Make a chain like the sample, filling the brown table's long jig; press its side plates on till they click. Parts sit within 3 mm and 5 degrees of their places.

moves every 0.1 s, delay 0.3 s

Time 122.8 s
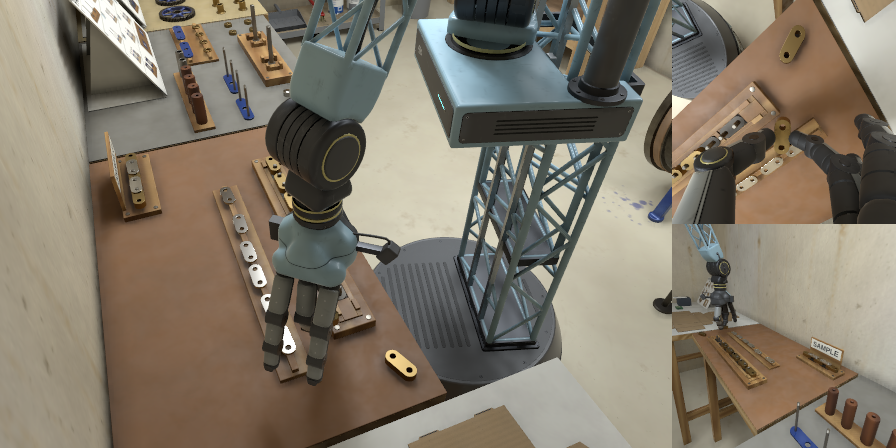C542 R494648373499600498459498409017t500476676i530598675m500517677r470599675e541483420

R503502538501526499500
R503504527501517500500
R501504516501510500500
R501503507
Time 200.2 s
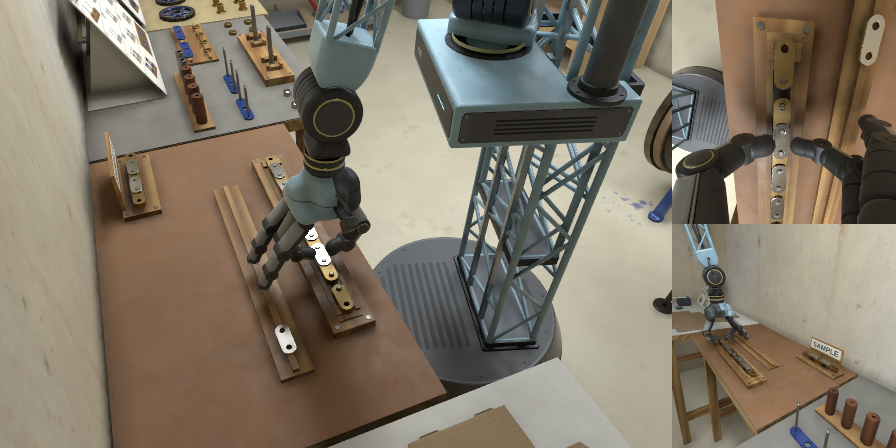C542 R492655406494600496407493463018t500477658i530604672m500518660r470604672e536480426

R482498447501499498500i500515489r500516489e508522470
R482500449501499498500i500513490r500512491
R484501453i500508493r500507494
R488503463500500499500r500504496
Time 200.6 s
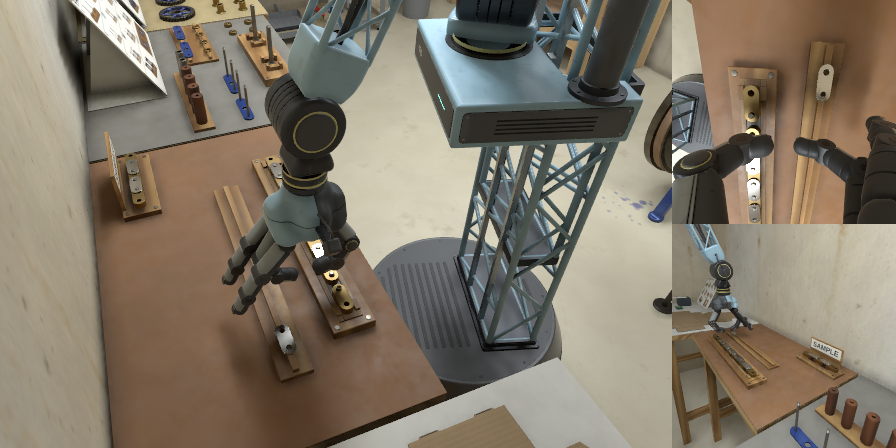C542 R487651388496600499407496462024t500475658i530613666m500522660r470614666e544483418

R492504475i500503498r500503497
R495503487
hold
hold
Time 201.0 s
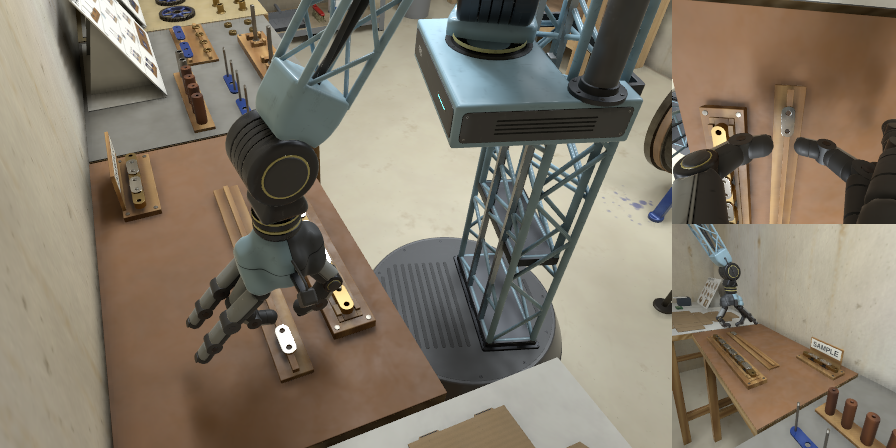C542 R481652368498600500408499462024t500475658i530624658m500522660r470623658e545493407

hold
R500508501
R501516502500499500500
R501520502
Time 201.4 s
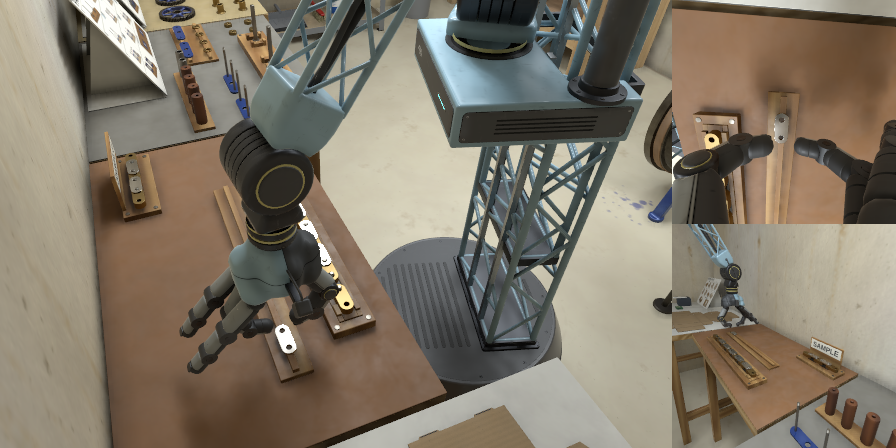C542 R480652367498600499408498462024t500475658i530625657m500522660r470624657e545494406

R500519501
R500514501
R500510501
R500505501
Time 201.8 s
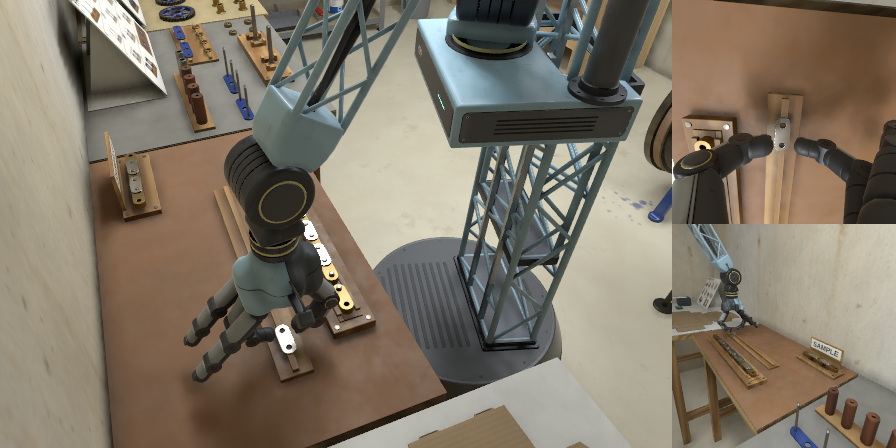C542 R480659368498600500408498461024t500475658i530624657m500522660r470624657e542497404

hold
hold
hold
Rt500504500m500497500
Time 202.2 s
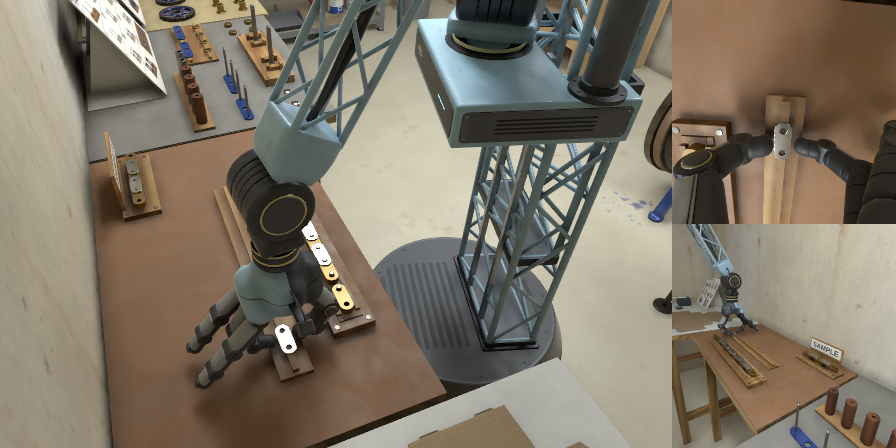C542 R480662368498600500408498461024t500475658i530624657m500522660r470624657e540499403

R500500500t500505500m500495500
Rt500505500
Rt500504500m500495500
Rt500499500m500499500
Rt500500499i500498501m500497499r500497503
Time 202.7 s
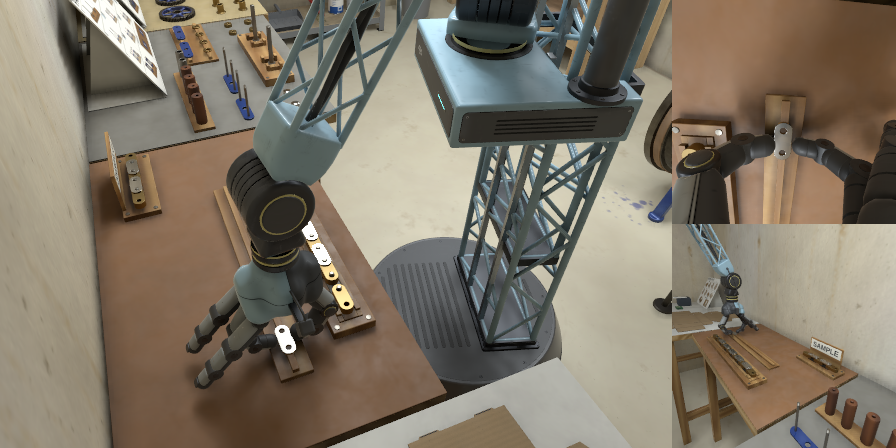C542 R480662368498600499408498461018t500478658i530624657m500519660r470624657e540499403

R500496501i500496504r500495505
R501490501t500502499i500494505m500497499r500493506
R506484507i500492506m500497499r500492506e511487508
R514482517r500496503e514481513
R521484527i500494504r500495503e514476518
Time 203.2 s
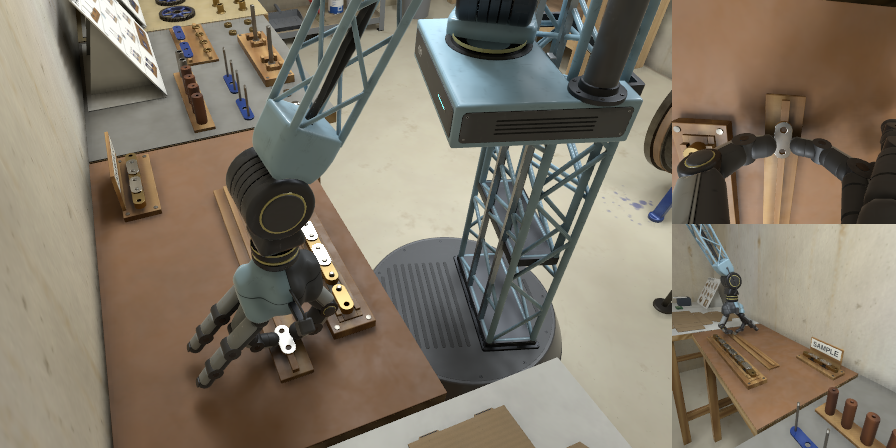C542 R480661368498600499408498461015t500479658i530622659m500517660r470622660e540499403

R526489536500501500500t500502499i500495503r500495503
R528494537
R528498535
R523501530
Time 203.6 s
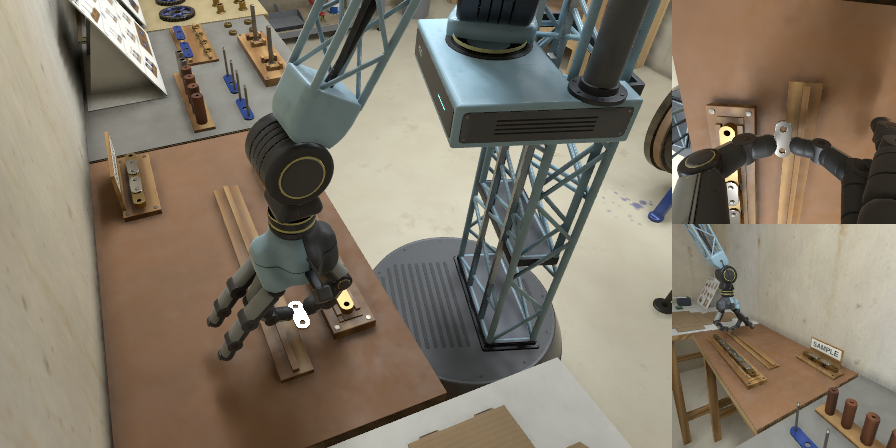C542 R487654376498600499408498461015t500479658i530614665m500517660r470614665e545491409

R516502522
R510502513501501499500
R504501505
hold
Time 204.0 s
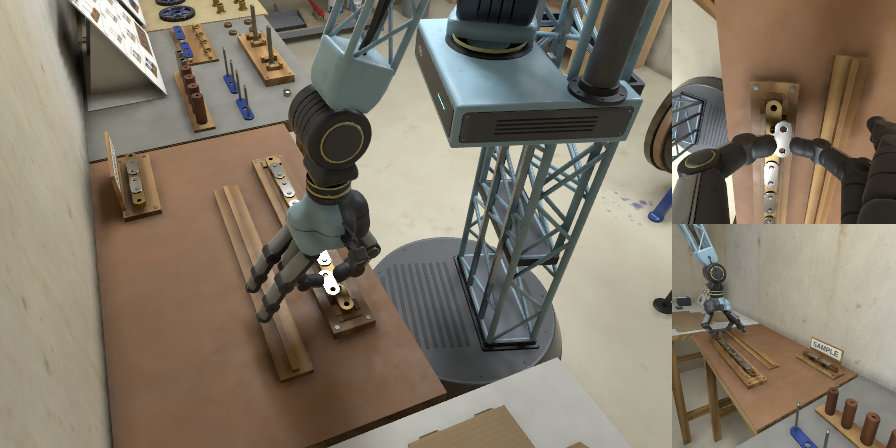C542 R498654391498600499408497462015t500479658i530611667m500517660r470611667e547482418

hold
R500502501
R499504502501500499500
R499505502
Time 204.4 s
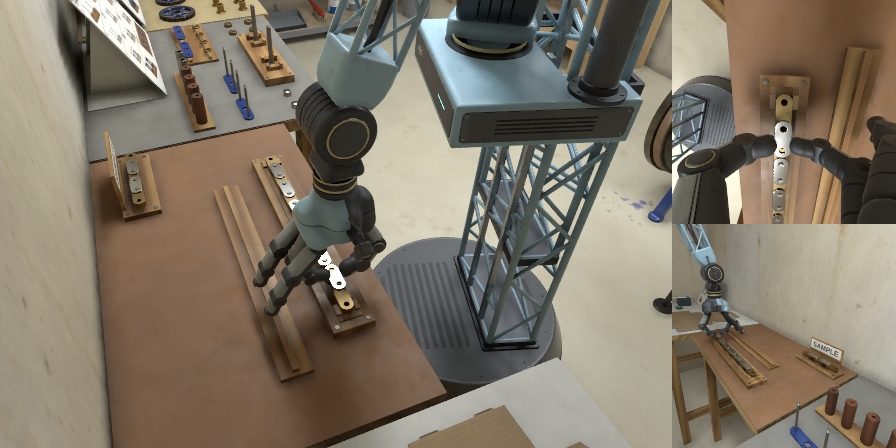C542 R499654393498600499407498463015t500479658i530611667m500517660r470611667e547482418

R499506500
hold
R500502500
hold
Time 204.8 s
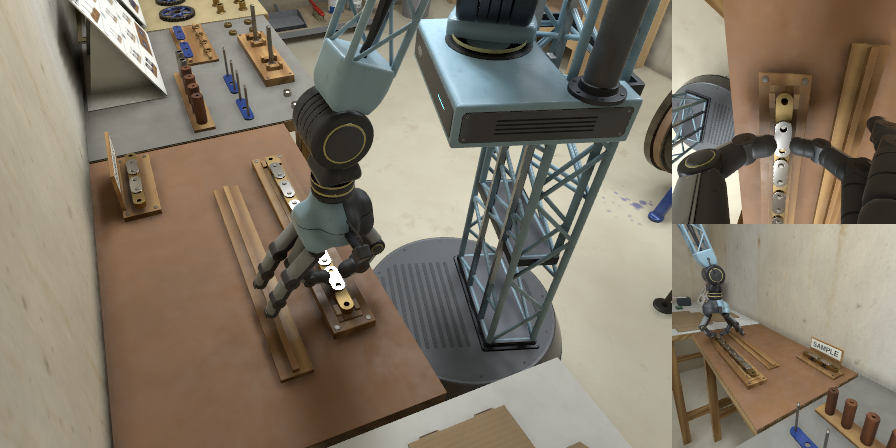C542 R499656393499600500407500463015t500479658i530611667m500517660r470611667e546483417

hold
R500502500t500504499i500497502m500495498r500497502
R500505501t500504498i500495503r500494504
R500508501i500494504m500494497r500493504
R500511500i500493504m500494498r500492505
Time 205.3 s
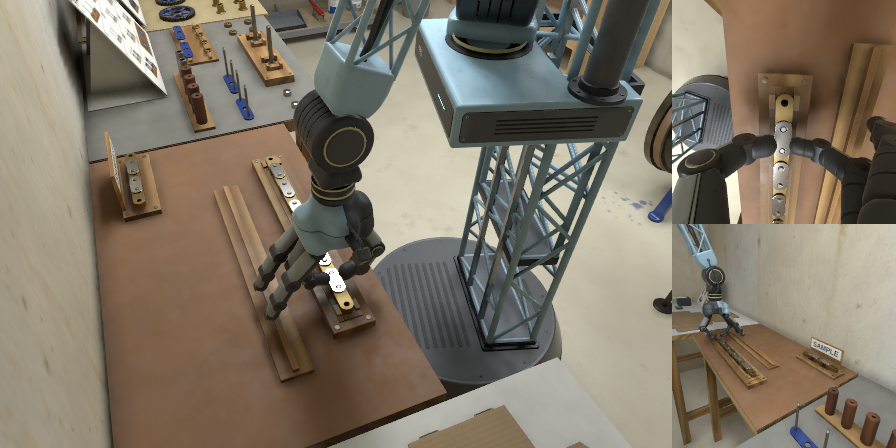C542 R499657393499600500407499463015t500479658i530611667m500517660r470611667e545484416

R500513500i500493504r500492504
R500514500i500493504r500493504
R500514500
Rt500504502i500499501m500495501r500500501
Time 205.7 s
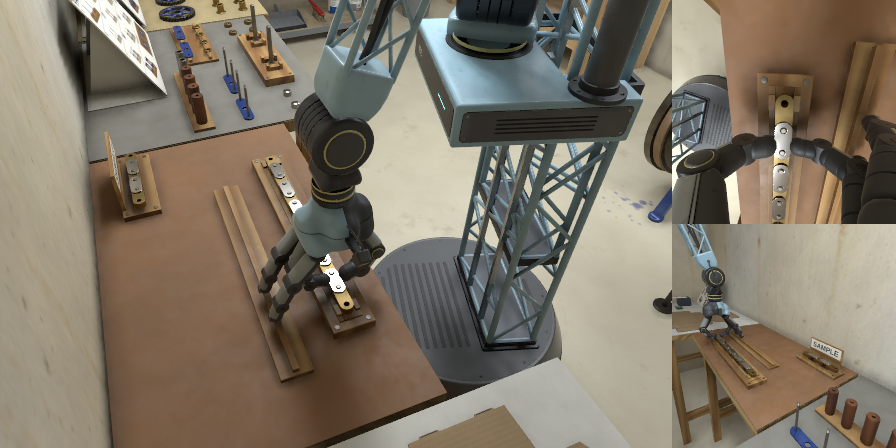C542 R499658393499600500407499463015t500479657i530605671m500517658r470604671e544485416

Ri500501500r500502499
hold
R499511500i500502499r500502498
R499506500
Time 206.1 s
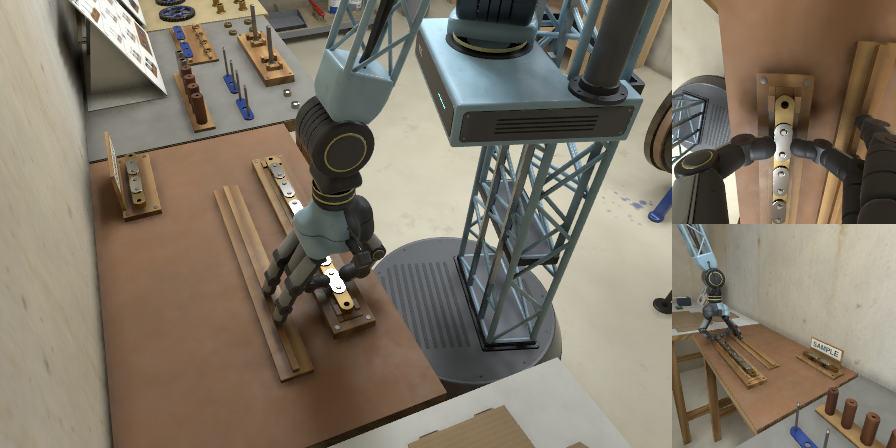C542 R499659393499600500407499463016t500479654i530600674m500517657r470600674e543485415

R499501500
R499497500
R500495500
R500496500t500504499i500501499r500501500
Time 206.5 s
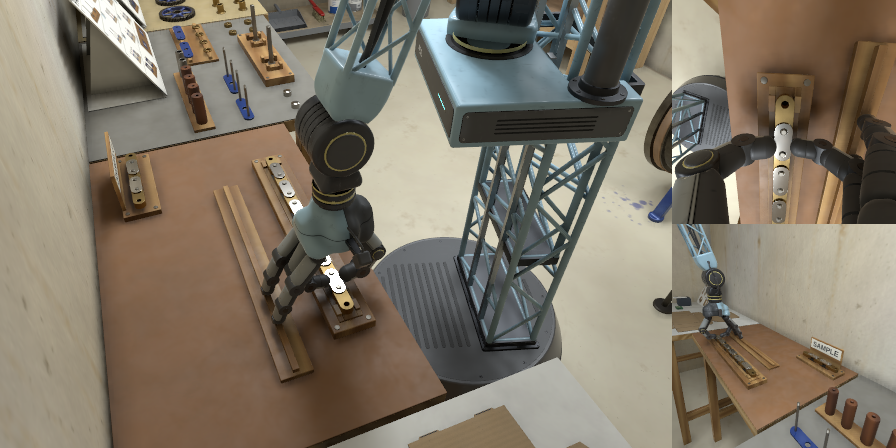C542 R499659393499600500407499463015t500479656i530602673m500517658r470602672e544485416

Rm500495497
hold
hold
R500500501t500502499m500497499
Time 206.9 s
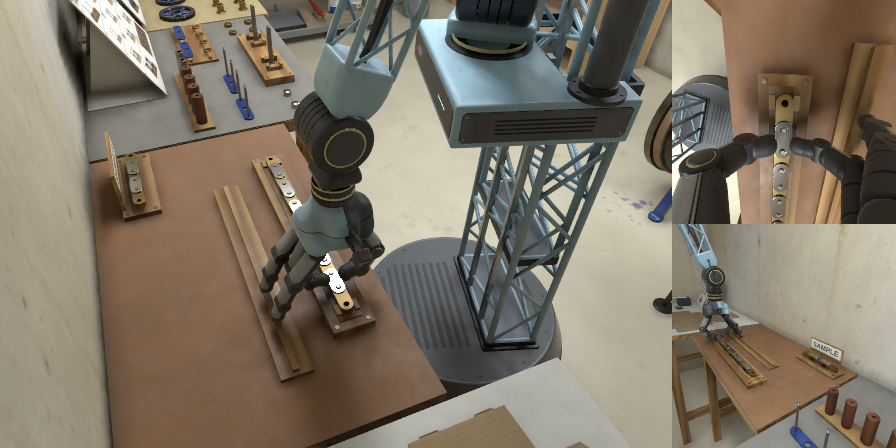C542 R499657393499600500407499463014t500480658i530603672m500517660r470603672e545484416

R500501501t500500499m500500501
Rt500499500m500501500
R500498500e505500498
R500489500t500499500m500502500
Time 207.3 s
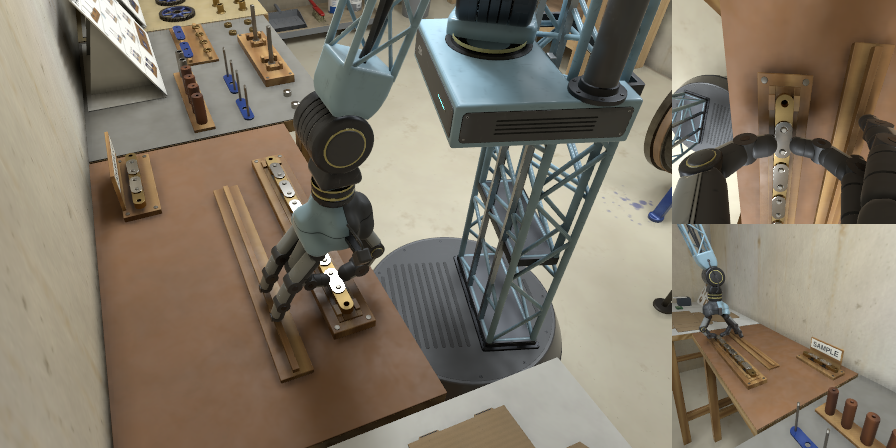C542 R499657393499600500407499463014t500479658i530603672m500517660r470603672e545484416

R499479500t500498500m500502500
R496468498500496500500t500495500i500506497m500506500r500506496
R491462494500491500500t500492500i500512492m500509500r500513491
R481464487500486500500t500489500i500516489m500511500r500515490
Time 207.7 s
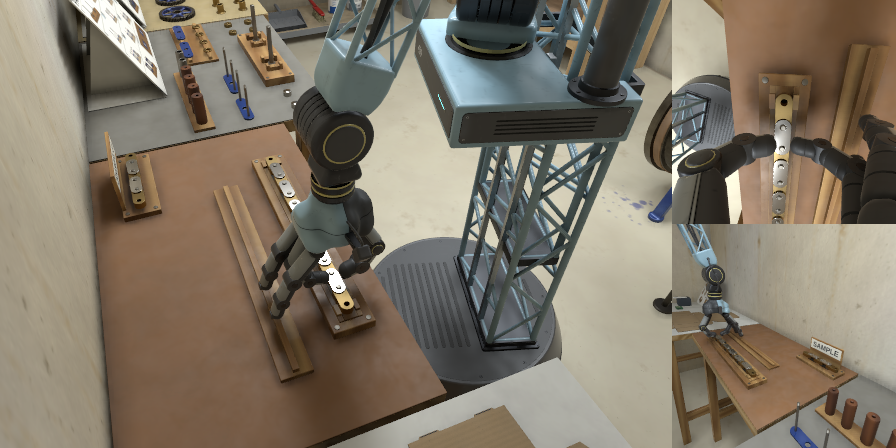C542 R498653393499600500407499463017t500478658i530603672m500518660r470603672e548482418

R472471480500482500500t500488501i500514490m500512500r500512492
R464480475501479500500t500488504i500509493m500512504r500508494
R461487472501477500500t500489509i500506495m500511509r500507495e481510492
R460493471500477499500e477514489
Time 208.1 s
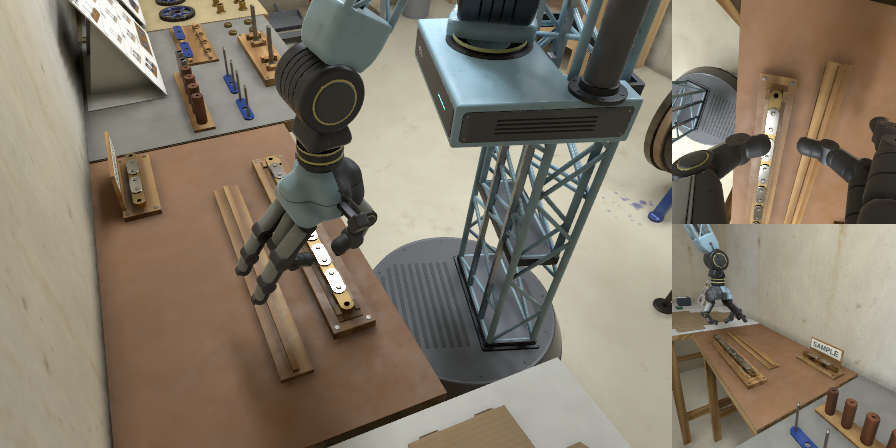C542 R493640389499600500414499449034t500470658i530616664m500528660r470616664e551477424

R460496471499478499500
R462499474499482500500t500498502m500501501r500501499
R467500477499485501500
R475502482499490501500t500500499
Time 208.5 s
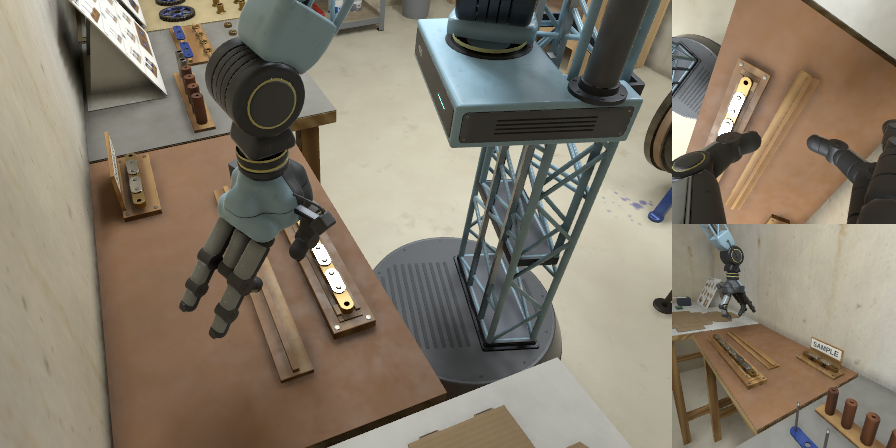C542 R477634377500600501436501424059t500458666i530624658m500540669r470624657e544480422

R482504488500494500500
R491503494
hold
hold
